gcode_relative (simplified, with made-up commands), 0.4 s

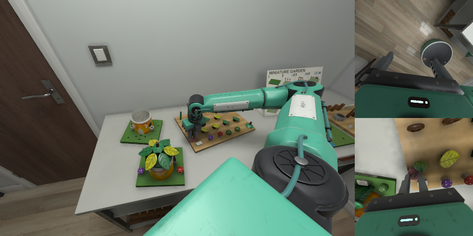R 431 -399 53, 0 1 -100, -25 -97 -1, 22. L 359 502 314, 0 0 -100, 0 -100 0, 110. Base. Head -38 42. Camera 119 -51 600, 58 -46 -67, -61 -79 0

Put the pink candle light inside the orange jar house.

T1 G91 G1 X0.3 Y0.2 Z0.0 A0.0 B0.1 C0.0 S4.7
